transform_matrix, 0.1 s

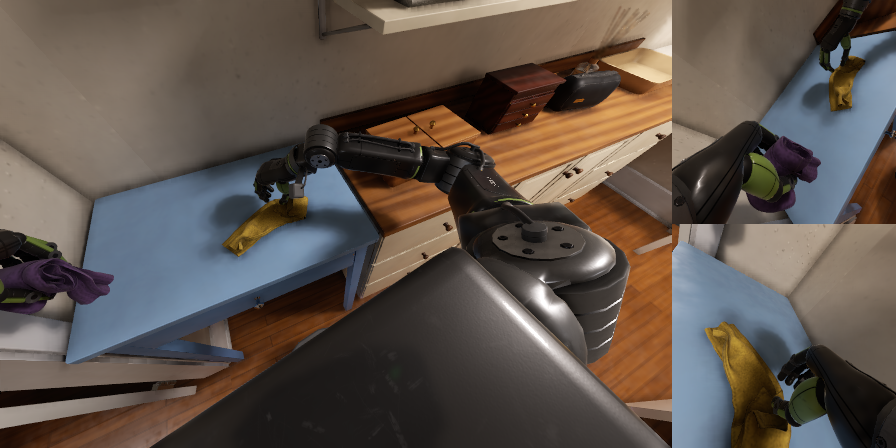R 489 -100 178, 11 11 -99, 69 71 15, 25, tips 15 29 124, 21 68 125, 4 69 125, -13 67 122, -27 69 109. L 402 266 310, 0 1 -100, -84 55 0, 15, tips 15 -28 124, 21 -58 126, 4 -59 125, -12 -53 122, -28 -54 109. Base. Camera 81 -37 640, 46 -29 -84, -53 -85 0
right matrix: -0.718 0.688 0.109 0.489 0.696 0.709 0.110 -0.100 -0.002 0.155 -0.988 0.178; gripper: 0.025; thumb: 0.015 0.029 0.124; index: 0.021 0.068 0.125; middle: 0.004 0.069 0.125; ring: -0.013 0.067 0.122; little: -0.027 0.069 0.109
left matrix: -0.546 -0.838 -0.001 0.402 -0.838 0.546 0.005 0.266 -0.004 0.004 -1.000 0.310; gripper: 0.015; thumb: 0.015 -0.028 0.124; index: 0.021 -0.058 0.126; middle: 0.004 -0.059 0.125; ring: -0.012 -0.053 0.122; little: -0.028 -0.054 0.109
base: 0.000 0.000 0.000

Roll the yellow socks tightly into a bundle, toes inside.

right matrix: -0.718 0.681 0.145 0.484 0.696 0.701 0.155 -0.106 0.004 0.212 -0.977 0.199; gripper: 0.028; thumb: 0.015 0.026 0.124; index: 0.021 0.069 0.125; ring: -0.013 0.069 0.122; little: -0.027 0.071 0.109
left matrix: -0.545 -0.838 -0.001 0.402 -0.838 0.545 0.005 0.266 -0.004 0.004 -1.000 0.310; gripper: 0.012; thumb: 0.015 -0.030 0.124; index: 0.021 -0.056 0.125; middle: 0.004 -0.058 0.125; ring: -0.012 -0.052 0.122; little: -0.028 -0.053 0.109
